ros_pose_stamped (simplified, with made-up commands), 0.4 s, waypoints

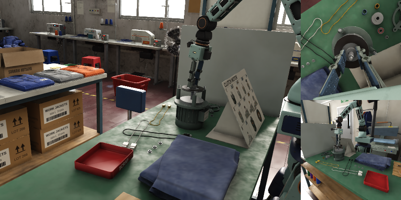R 509 -109 220, 14 -3 -99, -22 -98 0, 30. Base. Camera 64 1067 520, 48 -82 -31, -86 -51 5
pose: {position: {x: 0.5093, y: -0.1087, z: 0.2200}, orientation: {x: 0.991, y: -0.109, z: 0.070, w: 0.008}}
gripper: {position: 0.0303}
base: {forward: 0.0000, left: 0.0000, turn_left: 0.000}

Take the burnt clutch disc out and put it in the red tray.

pose: {position: {x: 0.5093, y: -0.1064, z: 0.2867}, orientation: {x: 0.992, y: -0.104, z: 0.070, w: 0.008}}
gripper: {position: 0.0000}
base: {forward: 0.0000, left: 0.0002, turn_left: 0.000}
